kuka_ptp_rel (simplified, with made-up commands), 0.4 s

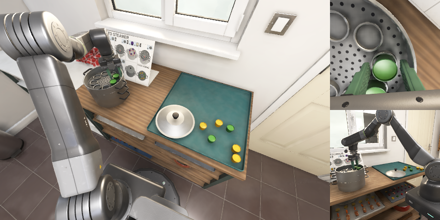R joints 55 51 56 0 73 -4, 368 -560 931, 0 0 -100, -77 -63 1, 49. Torso joints 414. Base. Camera -143 -71 1446, 21 -55 -81, -93 -36 0

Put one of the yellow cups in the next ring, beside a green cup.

PTP_REL {A1 0.50, A2 -3.00, A3 -2.10, A4 0.01, A5 5.09, A6 -0.53}
